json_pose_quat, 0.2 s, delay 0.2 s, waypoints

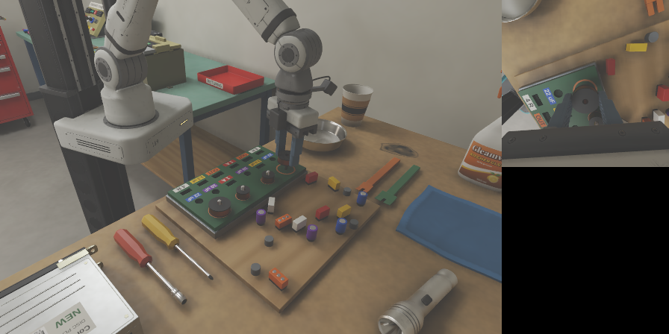R 595 -119 73, 0 0 -100, 81 -58 0, 40. Camera 743 -713 443, -30 77 -55, 92 38 2
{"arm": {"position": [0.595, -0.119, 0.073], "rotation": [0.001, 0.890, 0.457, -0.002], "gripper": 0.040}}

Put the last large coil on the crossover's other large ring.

{"arm": {"position": [0.595, -0.119, 0.055], "rotation": [0.001, 0.891, 0.453, -0.002], "gripper": 0.030}}
